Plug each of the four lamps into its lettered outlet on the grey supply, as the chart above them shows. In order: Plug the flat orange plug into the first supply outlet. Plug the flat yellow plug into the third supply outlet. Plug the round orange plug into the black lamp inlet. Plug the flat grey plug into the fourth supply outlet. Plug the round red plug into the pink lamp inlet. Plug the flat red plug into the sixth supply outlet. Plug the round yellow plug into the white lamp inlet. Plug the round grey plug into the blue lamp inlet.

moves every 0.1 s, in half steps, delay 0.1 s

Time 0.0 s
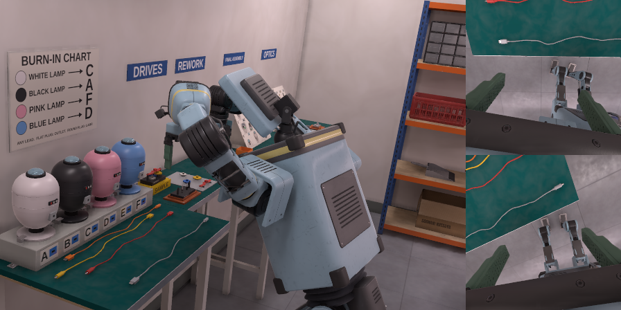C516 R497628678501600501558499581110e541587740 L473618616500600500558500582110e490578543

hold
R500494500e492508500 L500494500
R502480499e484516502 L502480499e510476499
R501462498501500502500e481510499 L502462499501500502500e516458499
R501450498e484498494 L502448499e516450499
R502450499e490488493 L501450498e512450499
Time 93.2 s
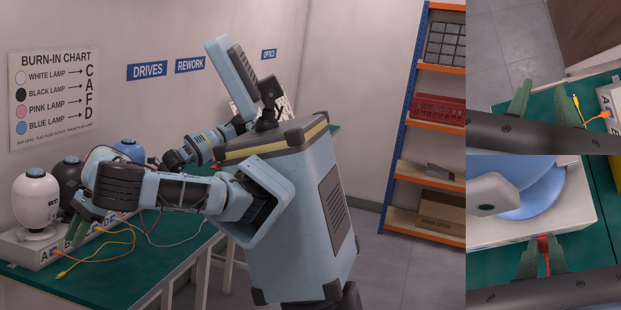C516 R434690712454587520540500592016e523610730 L410657551465589471437500578034e450593495

hold
R502500500500500500518
hold
hold
hold
R504494498 L498504504500498502495
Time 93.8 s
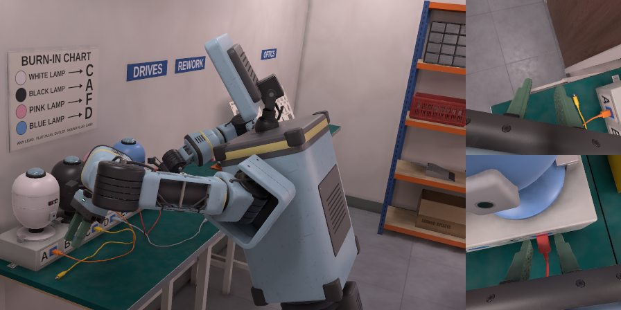C516 R434690712454587520540500592034e523610730 L410657551465589471437500578034e450593495

R515478493 L495512514500492502500
R529462492500502500500 L490526527500484500500
R542450493500506500500 L485538539498476500500
R546448498500514498500 L484550549496470502500
R545450504498526498500 L482554556496468504500
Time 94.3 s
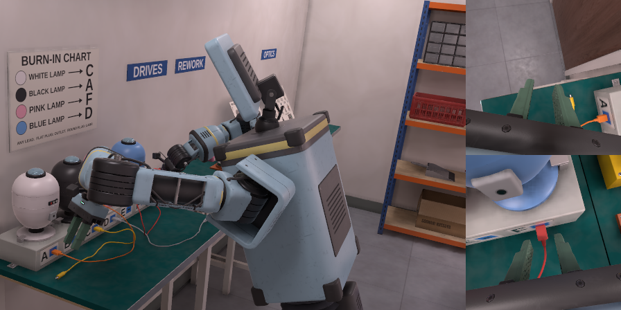C516 R440683711454587521542500591034e528606732 L408663556468589467428500570029e445593503

R543456511498534498500 L480556556498466502500
R545456516498538498500 L480556554498466502500
R548458520498538498500 L480556550498468502500
R554458524498538498500e529478508 L479554544498474502500
R558464523498538498500e531480508 L477554534500482502500
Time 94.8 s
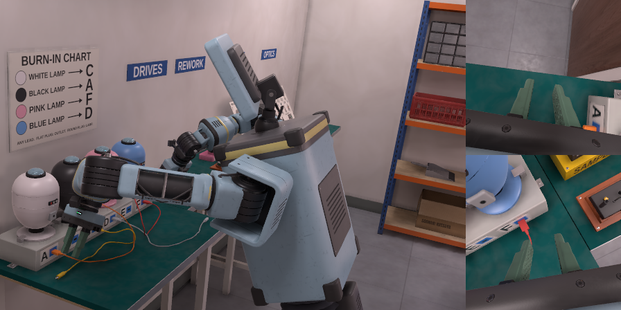C516 R453670714463587532567501574034e536601735 L403678571479587455410501544029e436601527

R554470522500538498500e531486510 L472556526
R550478522500536498500e520490504 L470554521
R550482522498536498500 L477546514
R550480522498538498500 L483528509
R552482524498538498500 L492512503
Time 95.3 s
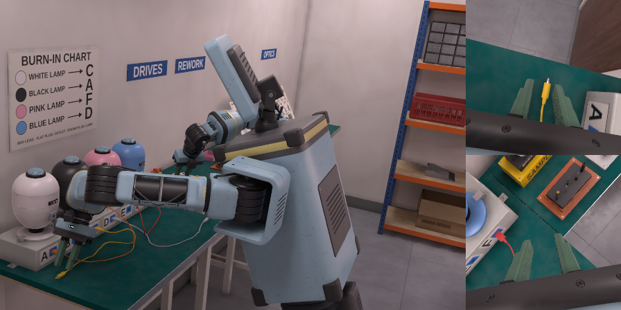C516 R467662720477588541588501547034e544597737 L396692578482587454407500536029e434611540

R556484524498536498500 L498504500
R556484524500536498500
R548486520500532498500
R535492515498522498500
R523494510500514498500
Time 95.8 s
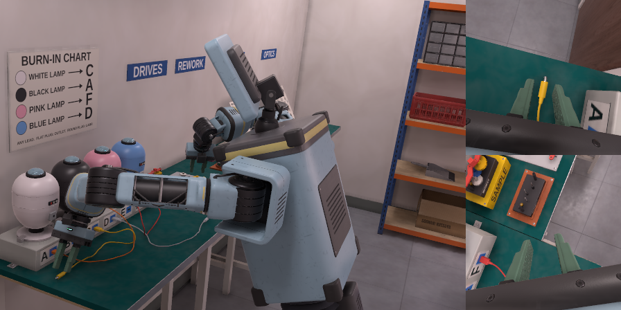C516 R482658726493589545599500515034e552597739 L395694579482587454407500537029e434613541

hold
R502500500500502500500
hold
hold
L498510502e501500512
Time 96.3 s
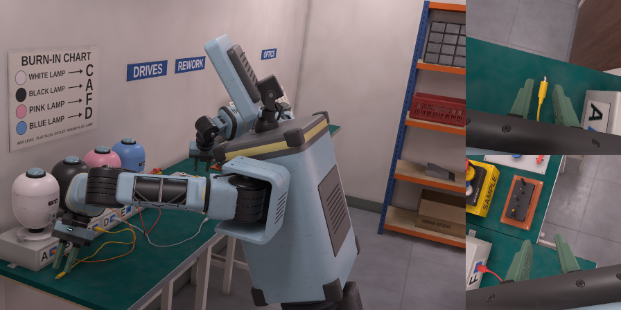C516 R485657728496589545600500509034e554598739 L395694579482587454407500537029e434613541

L496518504
L498522504498500500500
L500522502
L498512500
hold
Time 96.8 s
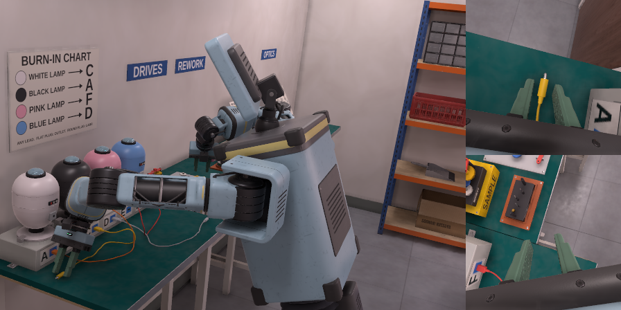C516 R485657728496589545600500509034e554597739 L394698579482586453407500537029e434615544

L500500500
L500500500500500500471
hold
hold
hold
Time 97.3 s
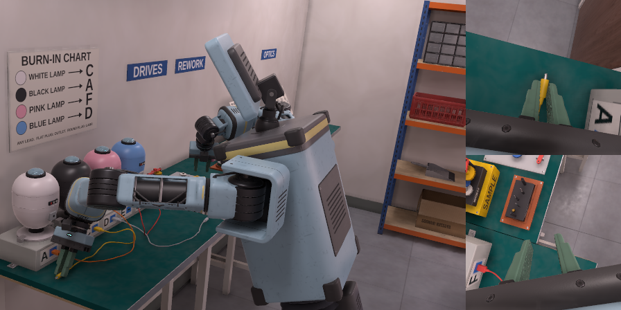C516 R485657728496589545600500509034e554597739 L394699579482586453407500537011e434615544

hold
hold
L502490500500506500500
L504480500500514500500
L506468498500524500500
L508462497500530500500
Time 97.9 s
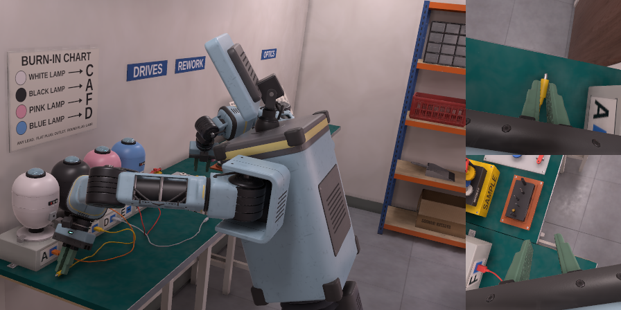C516 R485657728496589545600500509034e554597739 L395696579478586455410500544011e434613542

L508458497500532500500
L508458497500534500500
L510458499500536500500
L512458501500536498500
L516458501500536498500
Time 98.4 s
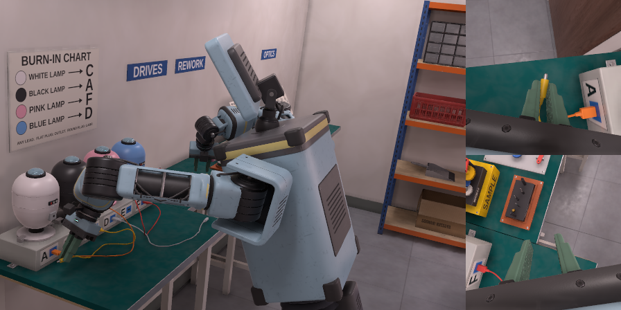C516 R485657728496589545600500509034e554597739 L397684579465586464429500570011e435604532

L520456500500536500500
L524458500500536500500
L524460504500536500500
L521464508500534500500
L515468515500534500500
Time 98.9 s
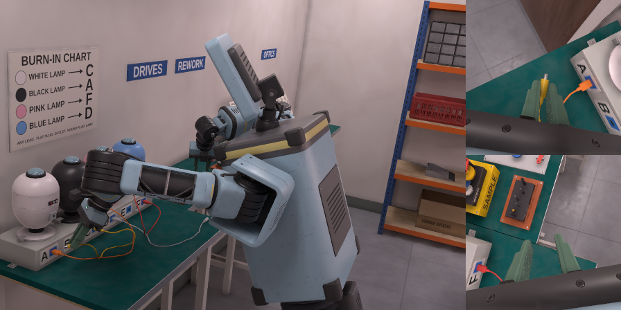C516 R485657728496589545600500509034e554597739 L403673579455586478456500590011e437596522

L508472521500536500500e509478485
L502472528500536500500
L495474535500536500500
L487478537500536500500
L479482540500536500500
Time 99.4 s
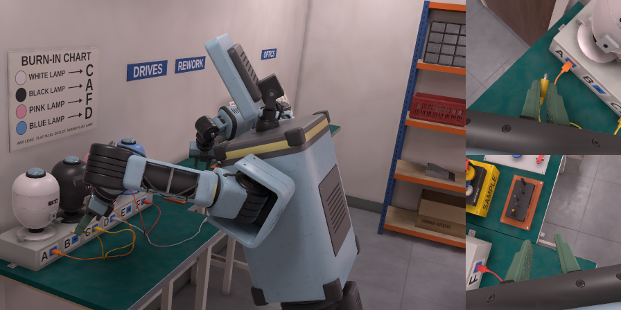C516 R485657728496589545600500509034e554597739 L404666586450586494489500599011e440591518

L475486538500536500500
L473490534500536500500
L468492531500536500500
L464496527500534500500
L466500523500532500500
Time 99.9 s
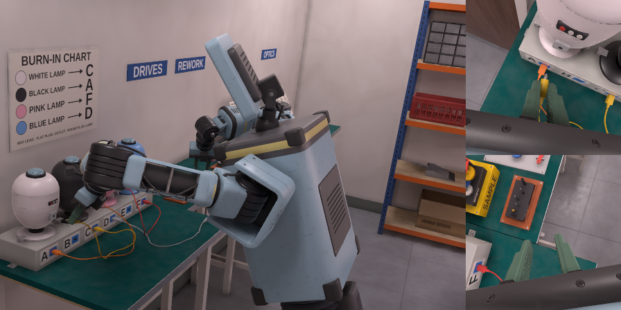C516 R485657728496589545600500509034e554597739 L396662596451586511523500597011e440591518

L473502516500524500500
L481502510500516500500
L490500505
hold
L500500500500500502500
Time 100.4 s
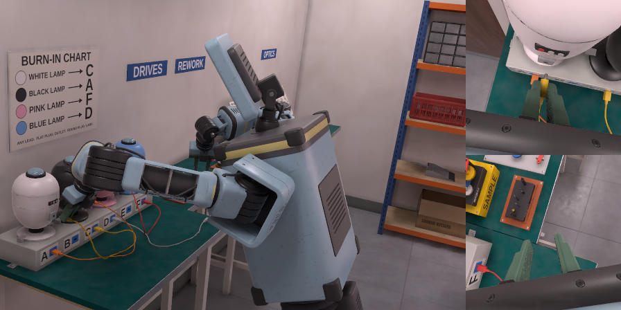C516 R485657728496589545600500509034e554597739 L391663599454587519538500592011e439592519

L500500500
hold
L498500500
L490500499500502500500
L484500499
L484500501
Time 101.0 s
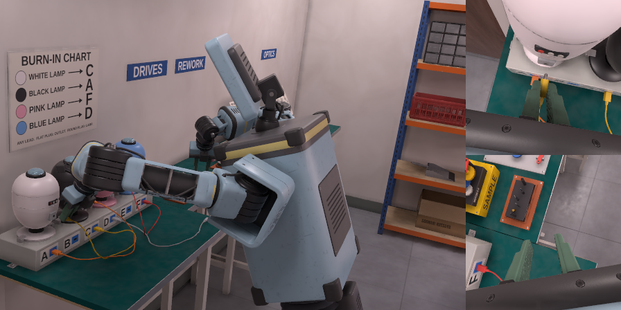C516 R485657728496589545600500509034e554597739 L390663599453586519539501592011e439593519

L488500505e499496508
L488500505e499496508
L488500505e499496508
L486500505
L483498507
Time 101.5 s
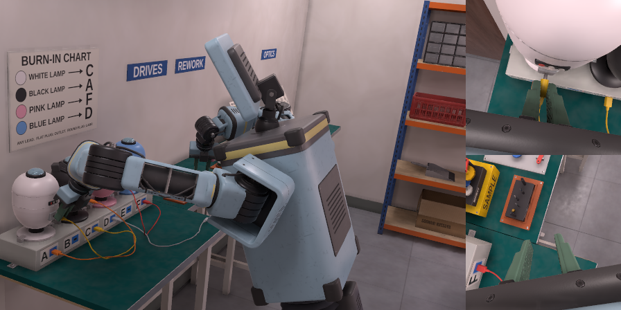C516 R485657728496589545600500509034e554597739 L387663600453586519539500592011e438592521

L479498510502500500500
L477498510
hold
hold
L490498503
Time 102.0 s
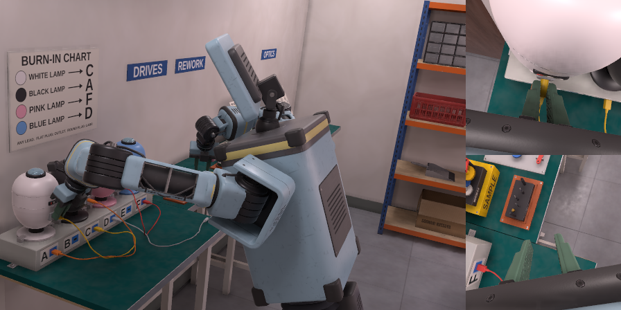C516 R485657727496589545600500509034e554597739 L385663601455587519539500592011e438593523

L496498502
L500498500
L502498500
L504498500
hold
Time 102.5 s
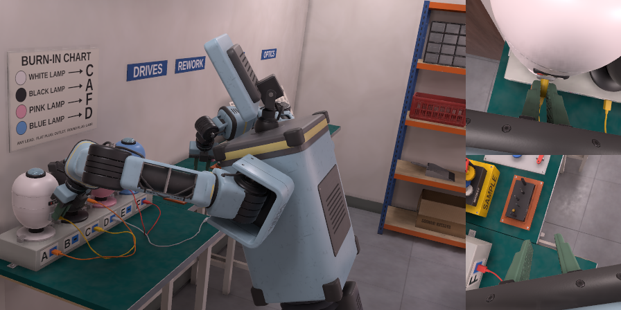C516 R484657728496589545600500509034e554597739 L385663601454586520539500592011e438593522

hold
L502500500
hold
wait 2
L500500500
hold
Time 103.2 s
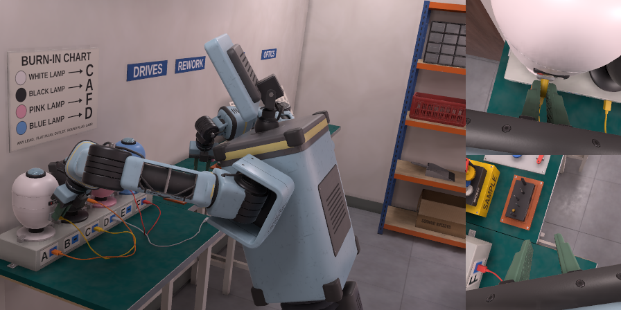C516 R485657728496589545600500509034e554597739 L385663601453586520539500592011e438593522

hold
hold
L500500500500500500523
hold
hold
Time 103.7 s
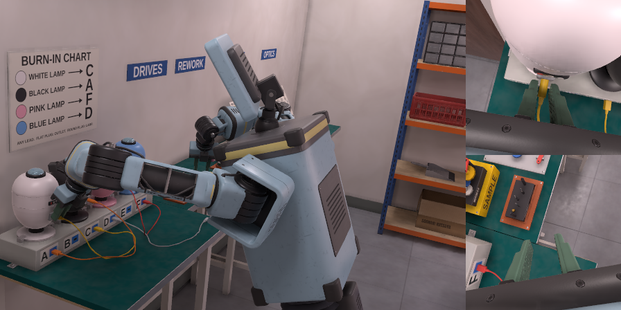C516 R485657728496589545600500509034e554597739 L385663601454586520539500592025e438593522

hold
R502502498500502500495 L504496498
R505514486500506500500 L515482493
R510528471502510500500 L527468486
R518544454502516500500 L536460473500494500500
